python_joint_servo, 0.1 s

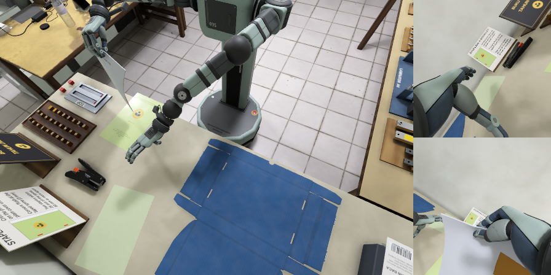R joints 96 63 123 110 62 15 -45, 569 -222 1153, 43 41 -81, 88 0 47, 0, tips 11 34 105, 16 45 106, 4 45 106, -10 45 101. L joints 101 -2 44 52 17 16 -36, 746 -12 904, 43 -10 -90, -87 23 -44, 81, tips 13 31 89, 18 -110 90, 4 -111 91, -11 -111 88. Torso joints 686. Base. Camera 899 396 1606, -39 -28 -87, -48 87 -6
right.servo_j([1.667, 1.106, 2.139, 1.918, 1.082, 0.259, -0.789])
right.gripper.move(0.000)
right.move_thumb(0.011, 0.034, 0.105)
right.move_index(0.016, 0.045, 0.106)
right.move_middle(0.004, 0.045, 0.106)
right.move_ring(-0.010, 0.045, 0.101)
left.servo_j([1.754, -0.033, 0.770, 0.915, 0.288, 0.273, -0.634])
left.gripper.move(0.081)
left.move_thumb(0.013, 0.031, 0.089)
left.move_index(0.018, -0.110, 0.090)
left.move_middle(0.004, -0.111, 0.091)
left.move_ring(-0.011, -0.111, 0.088)
torso.move(0.686)
base.move(0.000, 0.000, 0.000)

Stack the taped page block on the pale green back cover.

right.servo_j([1.667, 1.100, 2.136, 1.908, 1.081, 0.260, -0.795])
right.move_thumb(0.015, 0.057, 0.095)
right.move_index(0.016, 0.031, 0.100)
right.move_middle(0.004, 0.038, 0.102)
right.move_ring(-0.010, 0.044, 0.101)
left.servo_j([1.746, -0.037, 0.768, 0.897, 0.285, 0.262, -0.637])
left.move_middle(0.004, -0.110, 0.091)
base.move(0.006, 0.000, 0.000)
